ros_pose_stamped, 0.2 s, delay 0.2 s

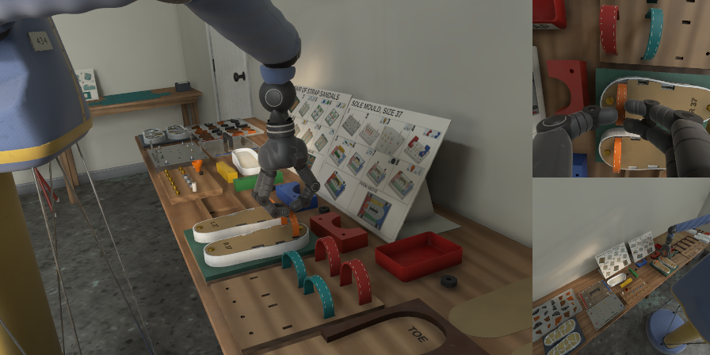R 661 -190 71, 1 1 -100, -96 -28 -1, 8, tips 0 -16 159, 15 14 160, -15 14 160. Base. Camera 589 -1138 474, 3 95 -32, 99 -6 -9
pose: {position: {x: 0.6615, y: -0.1899, z: 0.0713}, orientation: {x: -0.800, y: 0.600, z: -0.001, w: 0.005}}
gripper: {position: 0.0077}
thumb: {thumb_x: 0.0000, thumb_y: -0.0165, thumb_z: 0.1586}
index: {index_x: 0.0152, index_y: 0.0138, index_z: 0.1601}
middle: {middle_x: -0.0152, middle_y: 0.0137, middle_z: 0.1602}
base: {forward: 0.0000, left: 0.0000, turn_left: 0.000}

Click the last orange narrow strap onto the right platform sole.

pose: {position: {x: 0.6612, y: -0.1894, z: 0.0624}, orientation: {x: -0.800, y: 0.600, z: -0.001, w: 0.005}}
gripper: {position: 0.0000}
thumb: {thumb_x: 0.0000, thumb_y: -0.0075, thumb_z: 0.1534}
index: {index_x: 0.0152, index_y: 0.0058, index_z: 0.1560}
middle: {middle_x: -0.0152, middle_y: 0.0058, middle_z: 0.1562}
